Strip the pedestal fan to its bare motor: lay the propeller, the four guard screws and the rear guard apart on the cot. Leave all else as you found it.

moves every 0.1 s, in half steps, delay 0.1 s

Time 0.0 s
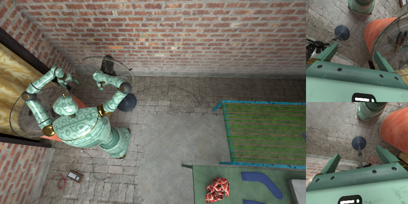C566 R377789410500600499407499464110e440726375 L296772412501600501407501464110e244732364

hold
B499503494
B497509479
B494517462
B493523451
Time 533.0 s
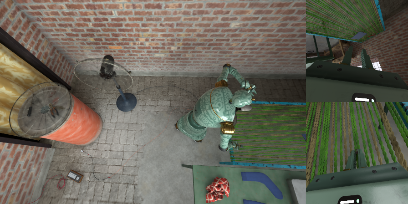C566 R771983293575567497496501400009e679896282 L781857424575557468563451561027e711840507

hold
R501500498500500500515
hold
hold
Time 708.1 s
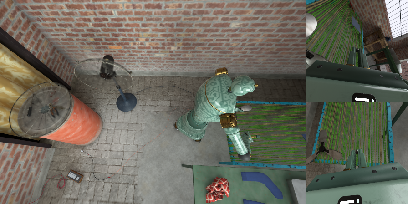C566 R757892310566574512518500402009e681810259 L770911392591524467491432427009e689847451

hold
hold
hold
Re493506500
Re480522500
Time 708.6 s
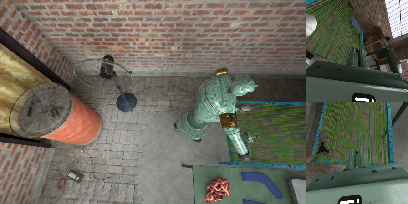C566 R757892310566574512518500402009e680811259 L769911392591524467491432427009e689847451

Re469534502
Re464538506
Re463538507
Re465540511
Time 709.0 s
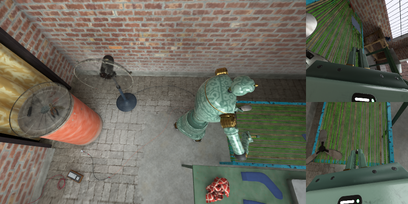C566 R757892310566575512518500402009e675816259 L770911392591524467491432427009e689847452

Re464540516
Re464542519
Re464544523
Re463544527
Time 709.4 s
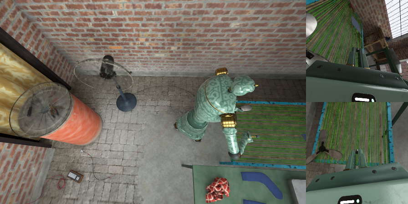C566 R757892310565575513518501402009e665827263 L769911392591524467491432427009e689847452

R502498501e464544533
Re465546539
R500500500498502499500e464548543
Re472538539
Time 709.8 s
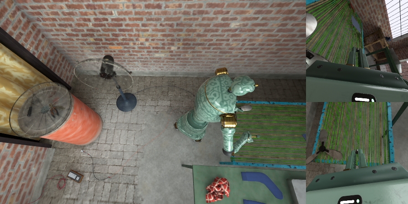C566 R757892310566574513518501402009e657837271 L769911392591524467491432427009e689847451

hold
hold
hold
R500502480500506500500 L492494474512510501500
